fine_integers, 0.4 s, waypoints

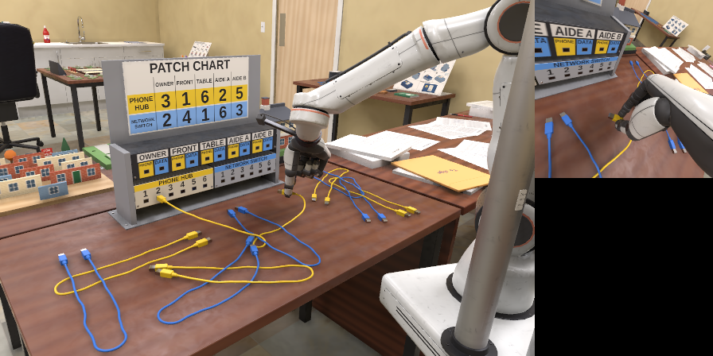R 498 300 76, 11 16 -98, 84 -54 0, 0, tips 21 51 176, 24 80 178, 9 64 88, -15 61 79, -32 60 72. Base. Camera -505 655 508, 90 -26 -36, -27 -96 2
49792,29967,7634,-26650,-14666,-2590,0,2086,5112,17626,2389,7952,17797,936,6420,8837,-1470,6066,7912,-3182,5983,7215,0,0,0

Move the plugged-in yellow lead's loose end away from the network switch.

47835,28917,8472,-23055,-19270,-2315,0,2806,8871,16000,2977,4292,15935,932,6426,8834,-1426,6045,7858,-3126,5974,7234,-8,20,0
